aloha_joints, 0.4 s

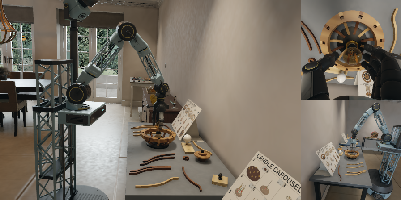R joints -7 31 17 119 -17 32 -70, 586 200 158, 1 0 -100, -27 96 -1, 72, tips 0 -48 175, 30 46 178, 0 47 178, -30 46 178. Torso joints 493. Base. Camera 655 -1475 674, -8 98 -20, 99 10 5
[-0.119, 0.537, 0.298, 2.075, -0.296, 0.566, -1.214, 0.47, 0.000, -0.048, 0.175, 0.030, 0.046, 0.178, 0.000, 0.047, 0.178, -0.030, 0.046, 0.178, 0.493, 0.000, 0.000, 0.000]

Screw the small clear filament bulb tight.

[0.067, 0.582, 0.525, 2.069, -0.495, 0.606, -1.880, 0.47, 0.000, -0.048, 0.175, 0.030, 0.046, 0.178, 0.000, 0.047, 0.178, -0.030, 0.047, 0.178, 0.493, 0.000, 0.000, 0.000]
